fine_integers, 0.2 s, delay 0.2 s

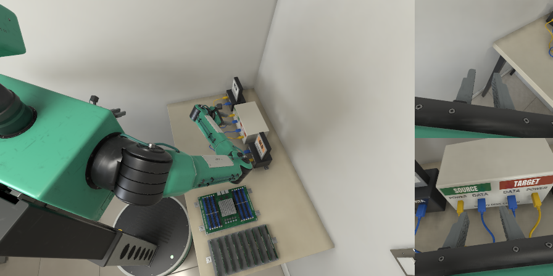R 649 -304 90, 52 -62 -59, -77 -64 0, 49. L 425 207 191, 81 -14 -57, -17 -99 0, 27. Base. Camera -34 -439 1019, 49 18 -85, 36 -93 0
64924,-30368,9009,22644,-10663,11528,4882,42493,20733,19144,27008,-2274,14201,2676,0,0,0

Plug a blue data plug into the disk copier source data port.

58082,-28418,13840,23916,-8654,12378,6978,42485,20704,19150,27025,-2279,14192,2676,16,-9,-3
